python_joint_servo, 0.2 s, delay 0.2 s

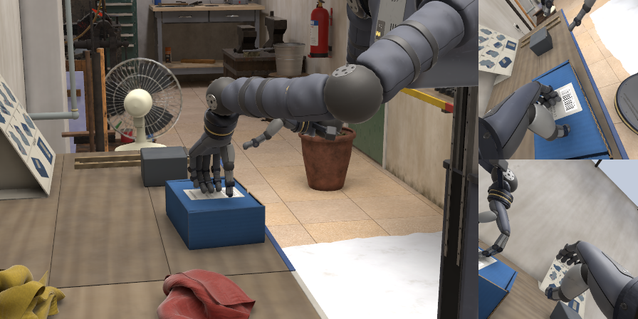R joints -24 47 -40 126 85 55 -72, 391 -196 989, 88 1 -47, 47 8 88, 63, tips 15 7 124, 21 86 125, 4 86 125, -13 87 122, -27 89 109. L joints 62 27 -84 91 77 -56 -17, 479 4 915, -9 11 -99, -20 97 13, 51, tips 15 -14 124, 21 -80 126, 3 -79 124, -13 -80 122, -27 -82 109. Torso joints 799. Base. Camera 817 1547 1372, -23 -94 -24, -97 24 0
right.servo_j([-0.412, 0.816, -0.695, 2.208, 1.481, 0.955, -1.249])
right.gripper.move(0.063)
right.move_thumb(0.015, 0.007, 0.124)
right.move_index(0.021, 0.086, 0.125)
right.move_middle(0.004, 0.086, 0.125)
right.move_ring(-0.013, 0.087, 0.122)
right.move_little(-0.027, 0.089, 0.109)
left.servo_j([1.087, 0.471, -1.460, 1.591, 1.348, -0.980, -0.293])
left.gripper.move(0.051)
left.move_thumb(0.015, -0.014, 0.124)
left.move_index(0.021, -0.080, 0.126)
left.move_middle(0.003, -0.079, 0.124)
left.move_ring(-0.013, -0.080, 0.122)
left.move_little(-0.027, -0.082, 0.109)
torso.move(0.799)
base.move(0.000, 0.000, 0.000)

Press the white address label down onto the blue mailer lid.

right.servo_j([-0.415, 0.817, -0.692, 2.209, 1.482, 0.958, -1.250])
right.move_ring(-0.013, 0.086, 0.121)
left.servo_j([1.089, 0.499, -1.466, 1.683, 1.313, -1.002, -0.215])
left.move_middle(0.004, -0.080, 0.125)
left.move_ring(-0.012, -0.081, 0.122)
